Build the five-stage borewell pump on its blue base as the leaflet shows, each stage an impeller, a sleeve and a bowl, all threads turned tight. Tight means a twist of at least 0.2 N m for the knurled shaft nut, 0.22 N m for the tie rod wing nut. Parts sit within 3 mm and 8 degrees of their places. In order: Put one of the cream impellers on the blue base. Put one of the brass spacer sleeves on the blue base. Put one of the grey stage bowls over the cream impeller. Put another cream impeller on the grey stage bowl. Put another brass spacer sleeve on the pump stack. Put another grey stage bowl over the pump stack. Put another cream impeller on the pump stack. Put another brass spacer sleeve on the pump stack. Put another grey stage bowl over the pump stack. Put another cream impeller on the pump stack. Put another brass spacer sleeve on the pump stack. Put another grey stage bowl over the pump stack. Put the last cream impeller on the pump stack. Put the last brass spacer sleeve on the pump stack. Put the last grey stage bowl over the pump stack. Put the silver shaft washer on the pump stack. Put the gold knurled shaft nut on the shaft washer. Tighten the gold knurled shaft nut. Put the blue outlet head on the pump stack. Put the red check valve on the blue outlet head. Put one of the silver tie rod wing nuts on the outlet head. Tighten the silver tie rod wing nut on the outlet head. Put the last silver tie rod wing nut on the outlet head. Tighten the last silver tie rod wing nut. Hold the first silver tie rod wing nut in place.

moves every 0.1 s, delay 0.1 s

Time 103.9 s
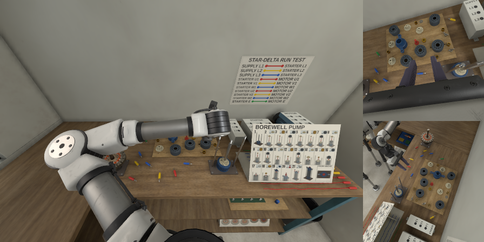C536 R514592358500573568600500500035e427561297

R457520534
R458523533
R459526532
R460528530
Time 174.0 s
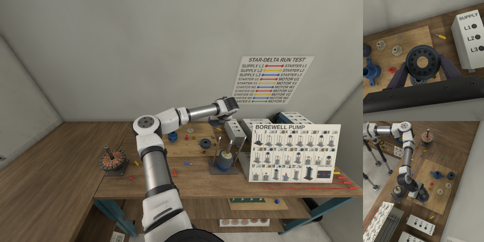C536 R550609397500582558600500500069e466565328

R507472452
R507473451
R507475450
R507477449
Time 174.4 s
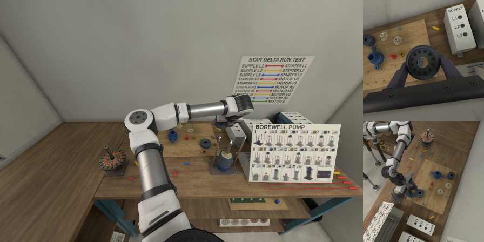C536 R552600380500582558600500500069e463559326

R506480448
R505485447
R505492448
R504503460
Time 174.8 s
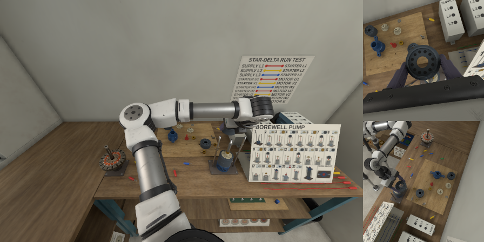C536 R554592359500582558600500500069e463552324

R502511475
R501510489
hold
R500500499
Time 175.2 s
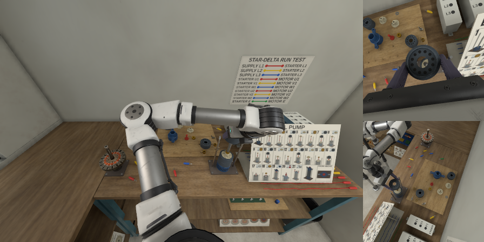C536 R554595350500582558600500500069e464551324

hold
R500500500
R500507500
R500519500
R500534500
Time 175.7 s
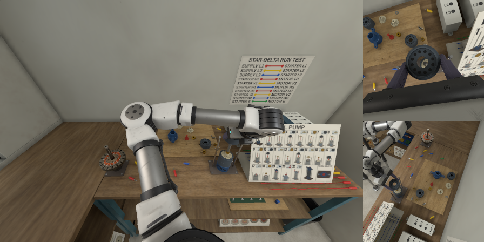C536 R554597350500582557600500500069e464552324

R500547500
R500551500
R500549500
R500538500500500499500
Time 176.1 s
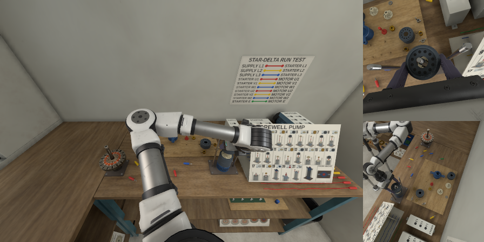C536 R554615350499582557600500500069e464559327

R500526500
R500513499500500500510
R500505499500500500508
hold
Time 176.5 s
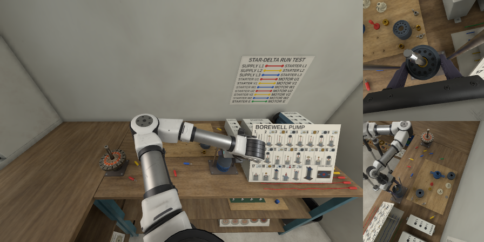C536 R554624350500582558600500500069e465565328

hold
hold
hold
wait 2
R500493491
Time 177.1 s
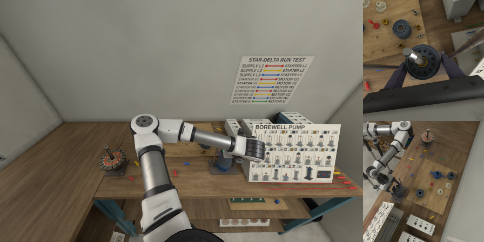C536 R554625350500582557600500500077e465565328

R499484481
R498472472
R495462470
R489455479
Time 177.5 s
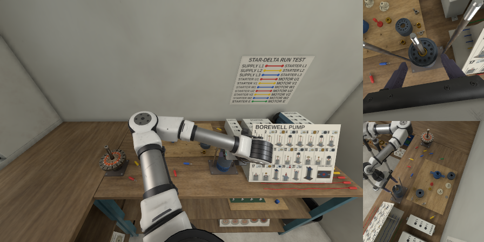C536 R554617342500582557600499500077e465562328

R483452493
R478456513
R476463528
R474474540
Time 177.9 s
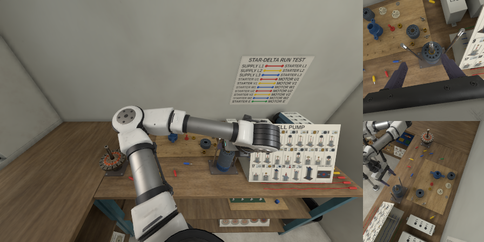C536 R547599342500582557600499500077e458554323

R475482546500500500485
R475491550500501500500
R476499551500501500469
R477506551500502501500
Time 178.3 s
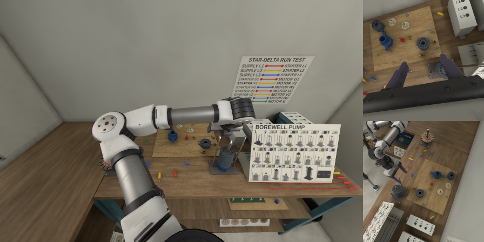C536 R537592360501582557600499500066e448555316

R478511551501502501477
R479517550501502500500
R480522549501502500500
R482526547500502500500
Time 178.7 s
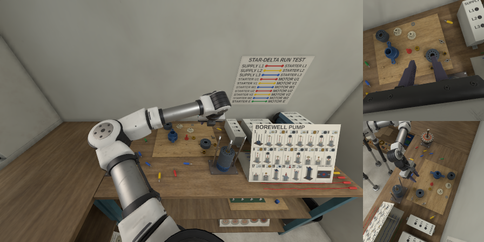C536 R527599383502582557600500497036e443563315

R484529545501502500500
R485533543501502500500
R486536541501502500500
R487538540500502500500
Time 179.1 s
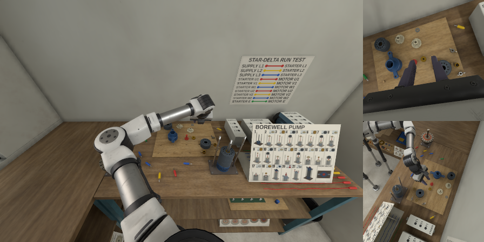C536 R521611401503582557600500494036e444571317

R489540538500502500500
R490542537501503500500
R492543536
R492544535500502500500
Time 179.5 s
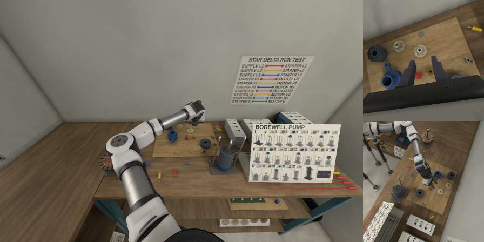C536 R517626414505582557600500491036e446578319

R495542534
R496536529
R498526522
R500514512
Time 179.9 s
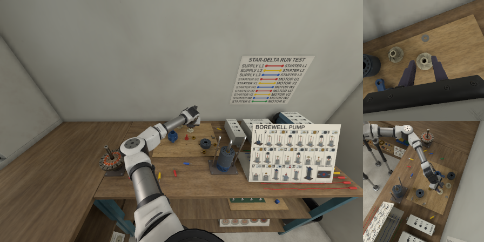C536 R514641427506582556599500490036e453587323

R501505504
hold
hold
hold
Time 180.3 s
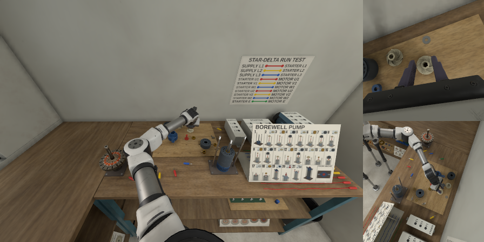C536 R514643429506582557599500490036e455589324

R501507501501501500500
R501513501501502500500
R501516501
R500512501
R501507500
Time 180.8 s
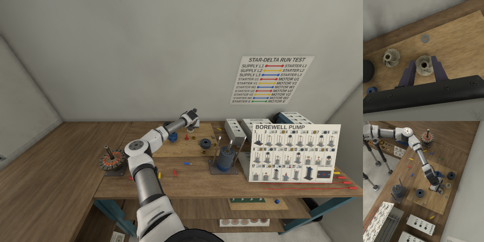C536 R515647429507582557599500488036e455591324

hold
R500500500
R500500500500500499473
hold
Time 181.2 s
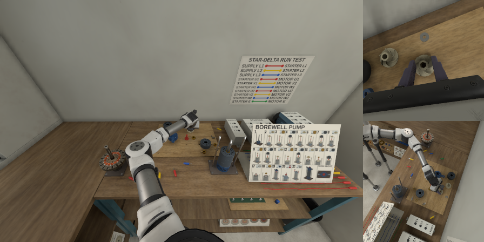C536 R515649429507582557599500488036e455592324

R500500500500500500500
hold
hold
hold
